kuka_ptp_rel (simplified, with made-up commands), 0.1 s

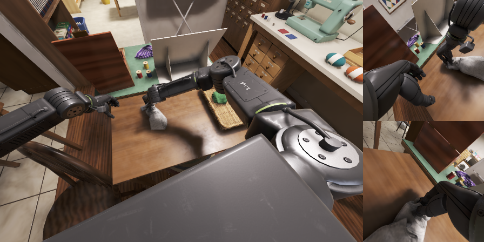R joints 77 23 -111 81 40 -41 75, 592 -40 23, 0 7 -100, 97 25 2, 1, tips 13 31 106, 17 44 106, 5 45 108, -11 38 102, -24 39 92. L joints 78 48 -91 108 58 -50 45, 536 110 151, -4 -10 -99, -89 45 -1, 50, tips 13 -8 104, 18 -70 105, 3 -70 105, -10 -71 102, -23 -72 92. Torso joints 713. Base. Head -25 59. Camera 116 -27 607, 46 -21 -86, -42 -91 0

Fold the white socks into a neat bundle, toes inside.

R: PTP_REL {A1 -0.55, A2 1.93, A3 1.37, A4 5.20, A5 -3.79, A6 -4.50, A7 5.02}
R: GRIP(0.0)
